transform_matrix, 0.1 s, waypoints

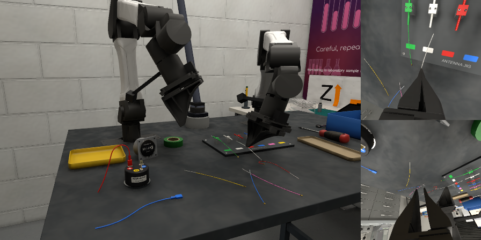R 339 -254 118, 30 40 -87, -81 59 -1, 13. L 363 -52 38, -9 -30 -95, 18 93 -31, 0. Camera 859 -524 252, -87 45 -22, 46 89 0
right matrix: -0.509 -0.807 0.298 0.339 -0.703 0.590 0.397 -0.254 -0.497 -0.007 -0.868 0.118; gripper: 0.013
left matrix: -0.979 0.180 -0.095 0.363 0.200 0.934 -0.296 -0.052 0.035 -0.309 -0.950 0.038; gripper: 0.000

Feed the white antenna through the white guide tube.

right matrix: -0.515 -0.802 0.301 0.339 -0.699 0.597 0.394 -0.255 -0.496 -0.008 -0.868 0.118; gripper: 0.014
left matrix: -0.988 0.130 -0.083 0.363 0.149 0.940 -0.306 -0.054 0.038 -0.314 -0.949 0.040
